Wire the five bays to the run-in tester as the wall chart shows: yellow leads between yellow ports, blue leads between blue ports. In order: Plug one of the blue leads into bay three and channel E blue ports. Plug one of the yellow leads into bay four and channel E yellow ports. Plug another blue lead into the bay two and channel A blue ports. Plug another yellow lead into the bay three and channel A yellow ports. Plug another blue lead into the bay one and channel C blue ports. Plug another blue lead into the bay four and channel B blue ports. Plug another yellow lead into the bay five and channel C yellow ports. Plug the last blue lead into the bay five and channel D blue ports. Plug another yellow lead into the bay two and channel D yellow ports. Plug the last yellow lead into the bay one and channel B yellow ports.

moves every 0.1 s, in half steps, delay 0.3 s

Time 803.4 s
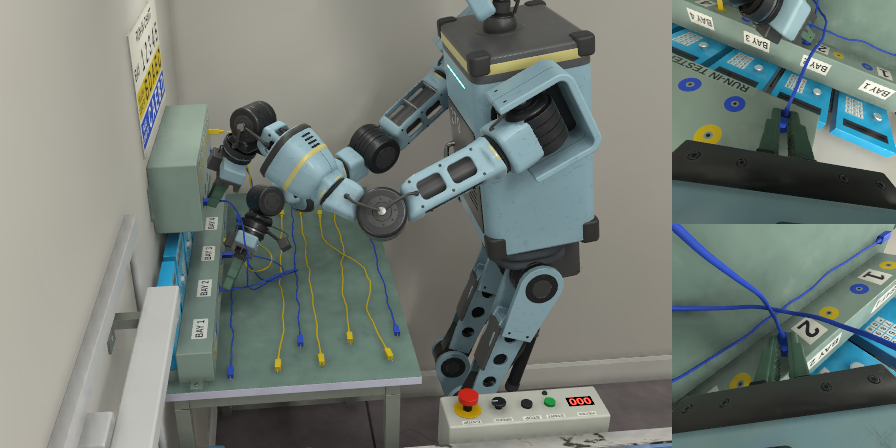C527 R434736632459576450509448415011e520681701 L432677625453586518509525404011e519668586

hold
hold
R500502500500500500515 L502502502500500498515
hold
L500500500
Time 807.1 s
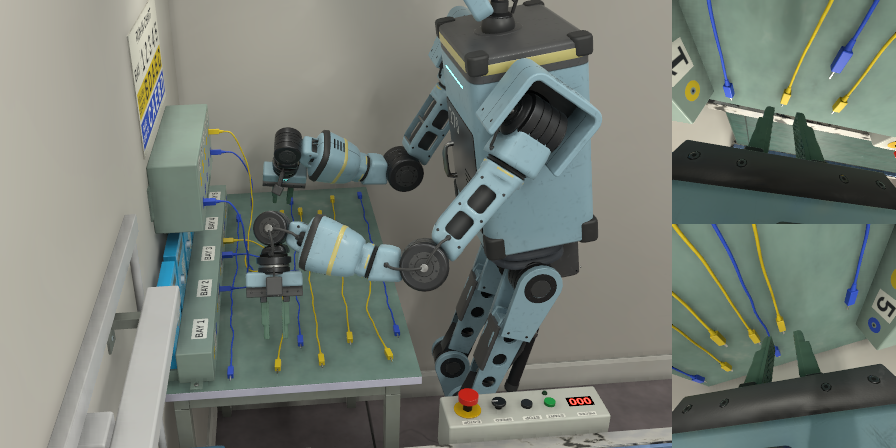C527 R458731738488588545401491492026e537702726 L467731576503589455600501508026e540694586

hold
R498506502500500498500 L500506498500502500500
R498518508500500494500 L500518494500506500500e506502490
R499530512502500492500 L501532488500508500500e509504486
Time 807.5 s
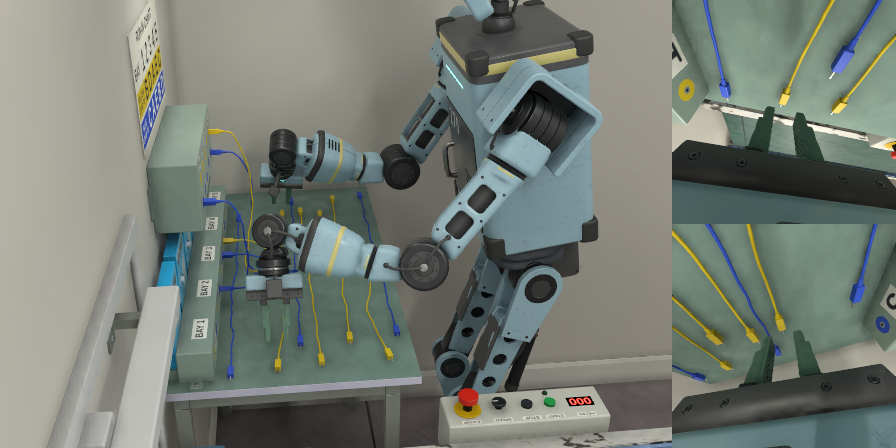C527 R458732739490588546401492493026e537702726 L467731576504589455600501509026e540694586

R501538514502500490500 L501540484500510500500
R501540512500500492500 L501542486500508500500
R500534510500500496500 L500534492
R500524506 L500524496500502500500
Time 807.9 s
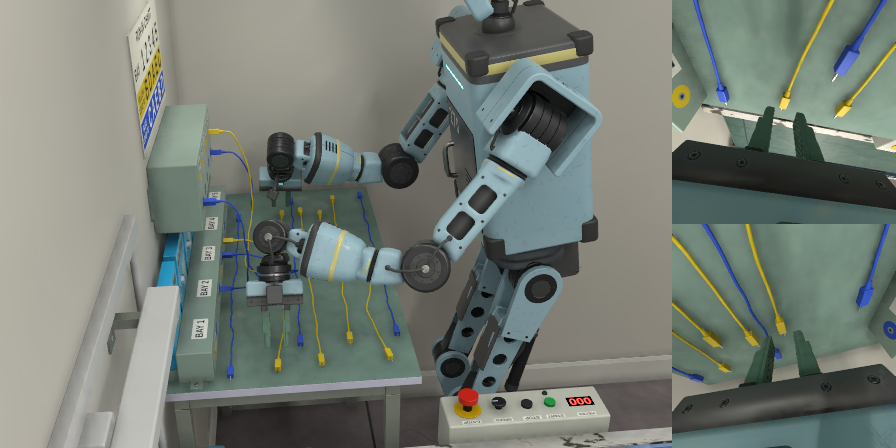C527 R458736741494588547400497493026e535701727 L467736574502589455600501505026e542695584

R500518502 L500516498
R500510500 L502512498
R500504500
hold
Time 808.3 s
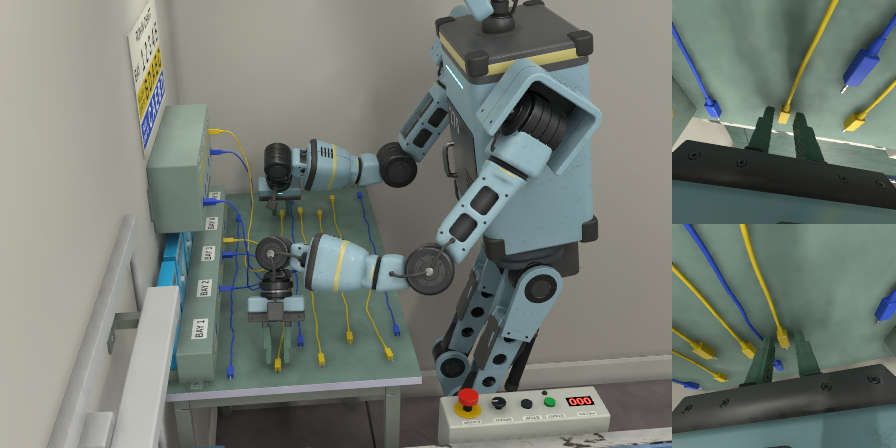C527 R458743743497588547400500493026e535701727 L467743572500589455600500502026e543696584

hold
R500504500500500500474 L500506498500500500474
hold
hold
hold
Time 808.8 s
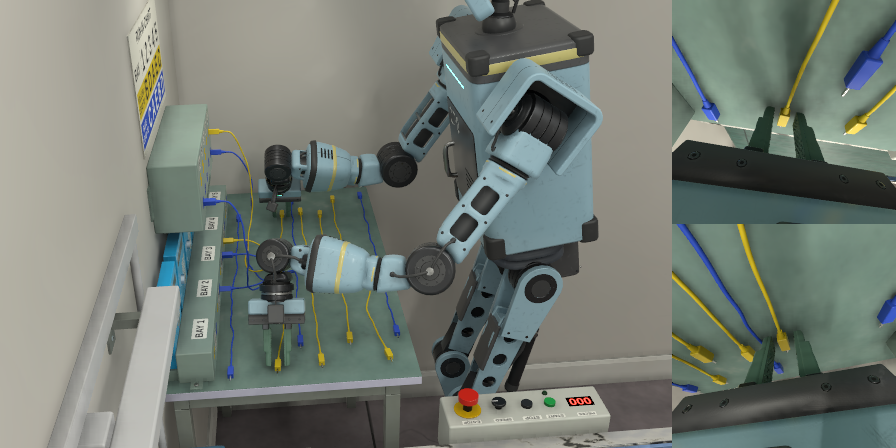C527 R458743743497588547400500493026e535701727 L467743572500589455600501502026e543696584

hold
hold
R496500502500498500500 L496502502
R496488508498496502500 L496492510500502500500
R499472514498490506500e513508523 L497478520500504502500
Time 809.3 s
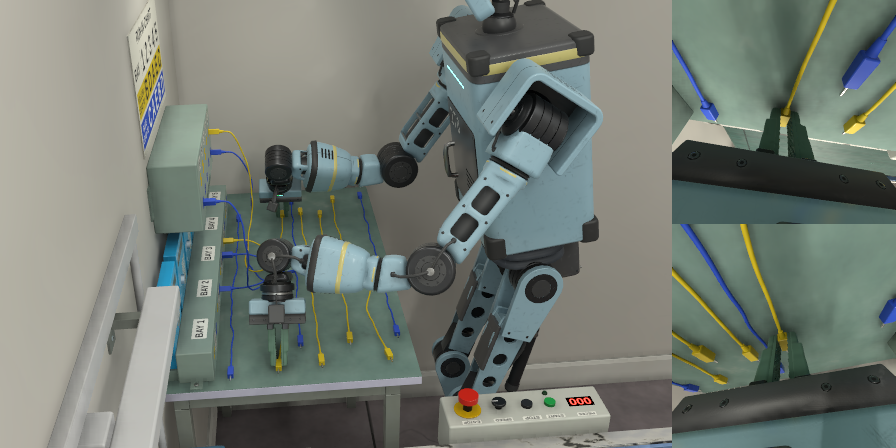C527 R458743743497588547400500493011e535701727 L468743572501589455600500502011e543696584

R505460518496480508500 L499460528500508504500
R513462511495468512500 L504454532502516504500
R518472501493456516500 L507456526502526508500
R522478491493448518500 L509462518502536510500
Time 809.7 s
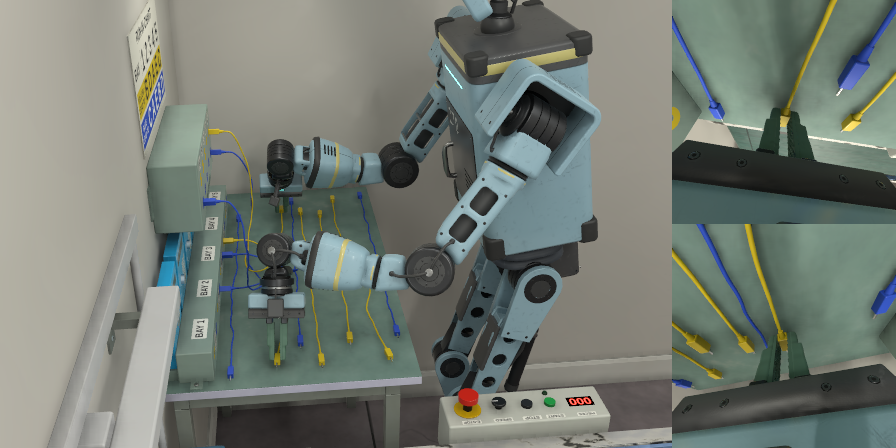C527 R458738745490589545401496485011e539703732 L467739576497589455600502498011e544696585

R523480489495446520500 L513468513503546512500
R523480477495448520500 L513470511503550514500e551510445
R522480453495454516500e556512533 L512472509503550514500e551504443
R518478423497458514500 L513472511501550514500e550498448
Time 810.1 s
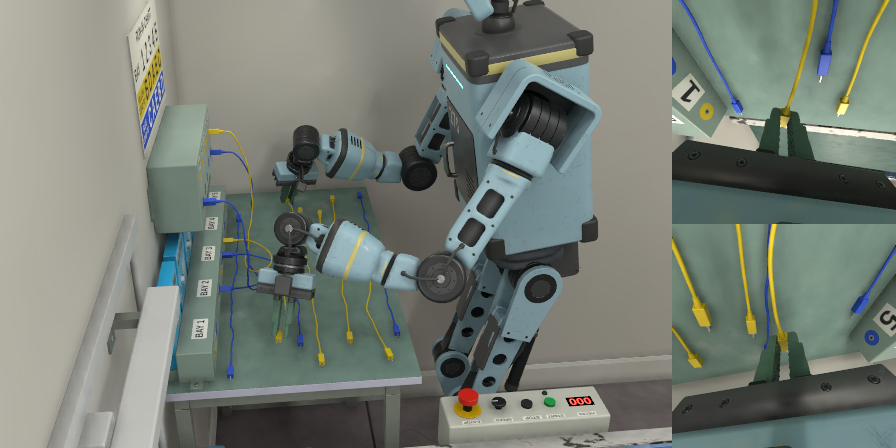C527 R462732744463588531415482450011e554710740 L469730581479589460595510472011e551699579

R515476393499462512500 L511470511501550514500
R516480375498466510500 L511464515501546512500
R514478367496468510500 L505446524499542512500
R514478367496466510500e496504466 L500426536498536510500
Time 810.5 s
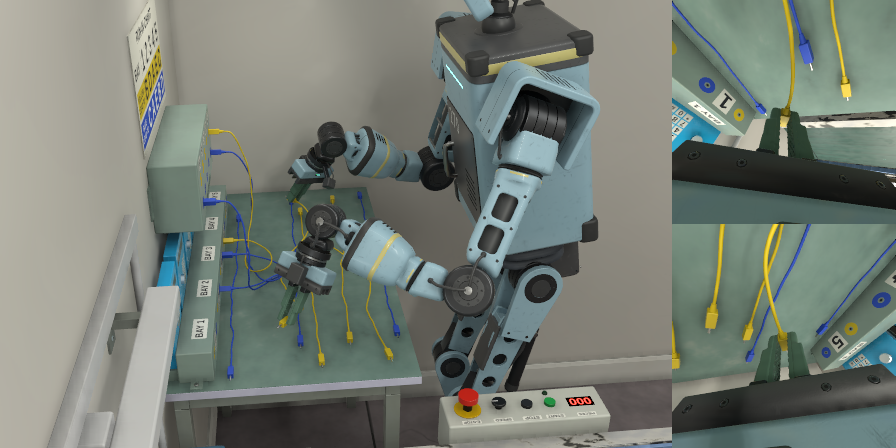C527 R467728727446583514439473426011e563712743 L472723584456586473576520438011e563699567

R512478367496464510500e490500468 L494408546498530506500
R506480368494464508500e484498465 L489398553498526504500
R499482364494462508500 L485396557498524504500
R495488364494458506500 L479404557498524502500
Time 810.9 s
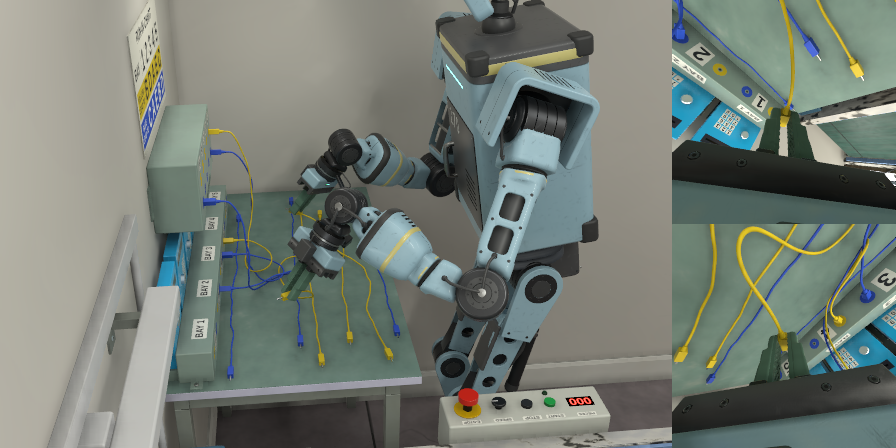C527 R470723698438579497462467413011e563713735 L473707591444582486554524419011e562696561

R491486366494456504500 L467406560500526502500
R474490381496460500500 L455410564502526500500
R445502407500468494500 L449414567504526498500
R425518436504476492500 L447420565504526498500
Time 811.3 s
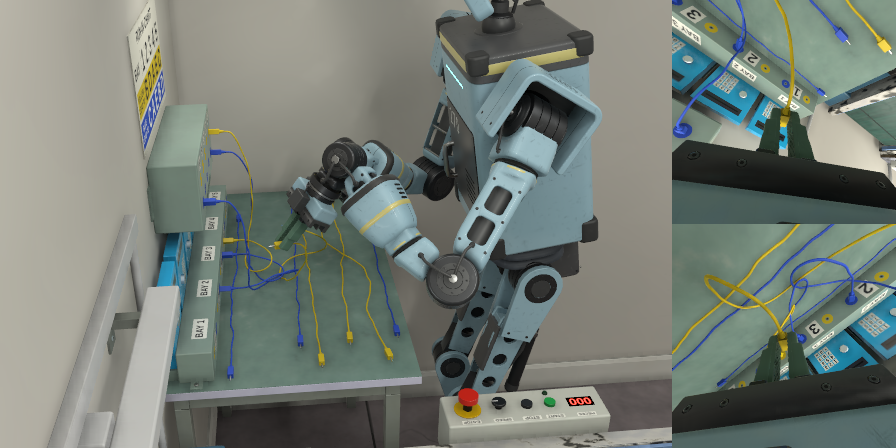C527 R469719668439575475491463408011e556711726 L468685604440580497537524410011e546689566

R418534464504484490500 L445434561504526496500e430438535
R423550482504490490500 L441452555504524492500e439430521
R431558489504492490500 L436476543504520490500e451436518
R446556495504494492500 L441492531502516490500
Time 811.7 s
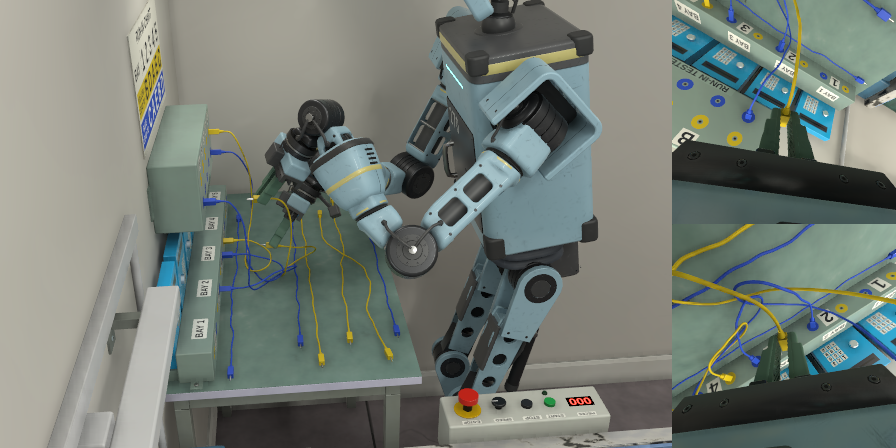C527 R455723653449579466507465407011e540703717 L456668618443582510519525405011e529677575

R464544498504496494500 L457500520502510492500
R478526499502498496500 L475500511502506494500
R490510500
L498500500
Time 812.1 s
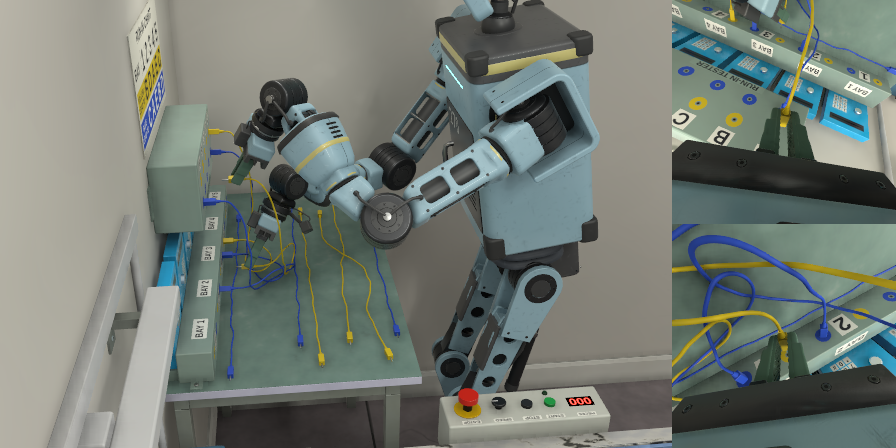C527 R443735651456583466510467406011e530695713 L444665625451586518509525404011e520666580

hold
hold
hold
R490500500 L490502498
R482500499500498500500 L480502497
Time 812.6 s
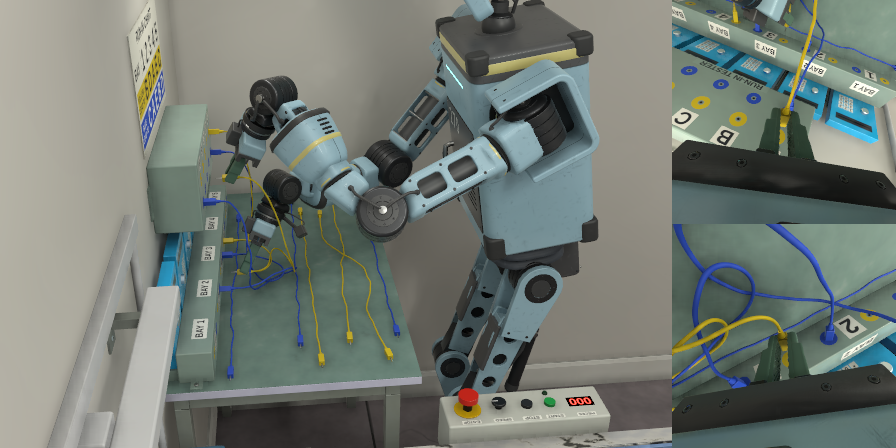C527 R442736651457584466510467406011e529694712 L443665626453586519508526404011e519665581

R478500497 L474500497
R480502499 L474500499
R482500499 L478500499
R484500499 L482500499
